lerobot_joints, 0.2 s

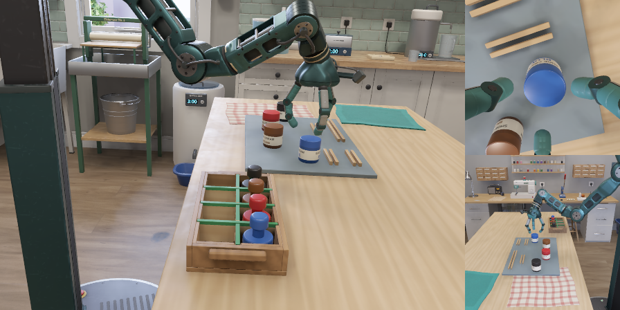R joints 38 34 88 34 -98 131, 507 -257 981, 0 0 -100, -92 -39 0, 64, tips 0 -40 153, 35 20 153, -35 20 153. Torso joints 734. Base. Camera 35 -1094 1251, 30 89 -35, 95 -30 4
{"j1.pos": 38.1, "j2.pos": 34.0, "j3.pos": 87.5, "j4.pos": 34.4, "j5.pos": -97.9, "j6.pos": 131.0, "grip.pos": 43, "thumb_x.pos": 0.0, "thumb_y.pos": -40.2, "thumb_z.pos": 152.6, "index_x.pos": 34.5, "index_y.pos": 19.9, "index_z.pos": 153.0, "middle_x.pos": -35.0, "middle_y.pos": 20.2, "middle_z.pos": 152.8, "t1.pos": 734.4, "forward.pos": 0.0, "left.pos": 0.0, "turn_left.pos": 0.0}

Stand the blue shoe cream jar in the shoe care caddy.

{"j1.pos": 38.3, "j2.pos": 32.8, "j3.pos": 84.6, "j4.pos": 34.2, "j5.pos": -94.6, "j6.pos": 128.5, "grip.pos": 43, "thumb_x.pos": 0.0, "thumb_y.pos": -40.2, "thumb_z.pos": 152.6, "index_x.pos": 34.7, "index_y.pos": 19.7, "index_z.pos": 152.9, "middle_x.pos": -35.1, "middle_y.pos": 20.7, "middle_z.pos": 152.9, "t1.pos": 734.4, "forward.pos": 0.0, "left.pos": 0.0, "turn_left.pos": 0.0}
